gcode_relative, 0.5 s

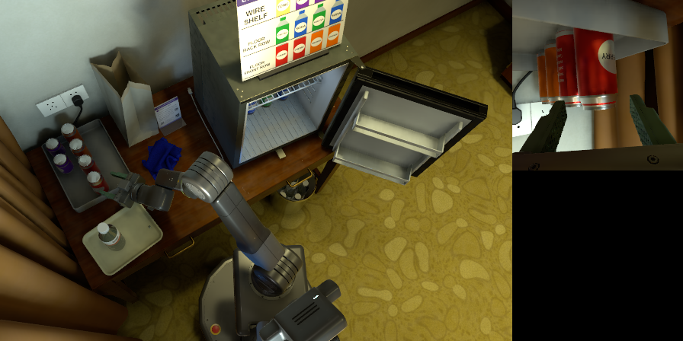R 389 556 895, 41 83 -38, -90 44 0, 65. Base. Camera -166 204 2343, 38 -10 -92, -6 -99 9

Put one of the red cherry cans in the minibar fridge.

G91 G1 X24.9 Y48.5 Z-22.3
